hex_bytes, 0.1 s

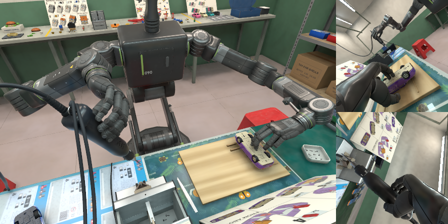R -148 269 279, -23 29 -93, 95 -15 -28, 35, tips 18 21 124, 20 71 125, 4 71 125, -12 70 121, -28 68 109. L 321 515 454, -47 87 -17, 83 50 25, 48, tips 15 -16 124, 24 -78 125, 6 -79 125, -10 -40 66, -22 -39 60. Base. Camera 1312, -1 61 79, 100 2 0

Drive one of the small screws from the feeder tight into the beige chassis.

80287B7D078B768792CB8800800800800800800800800800800800800800800800800800800800800800A80800800800800800800800800800800800800800800800800800800
